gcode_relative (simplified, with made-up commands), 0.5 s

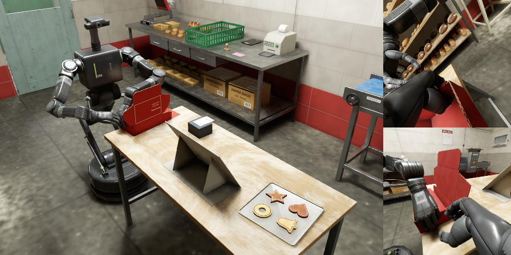R 503 -175 942, -39 50 -77, 64 75 16, 39, tips 15 20 124, 21 74 125, 4 74 125, -13 75 122, -28 77 109. L 456 -93 857, 15 0 -99, -3 100 0, 3, tips 15 -38 122, 21 -57 125, 4 -57 124, -12 -56 120, -27 -56 110. Base. Camera 2184 -840 1879, -69 52 -50, 62 78 -4

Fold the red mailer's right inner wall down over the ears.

T1 G91 G1 X4.9 Y17.6 Z-2.4 A-6.4 B-13.9 C14.6 S39.4
T2 G91 G1 X0.0 Y0.0 Z0.0 A0.0 B0.0 C0.0 S0.2
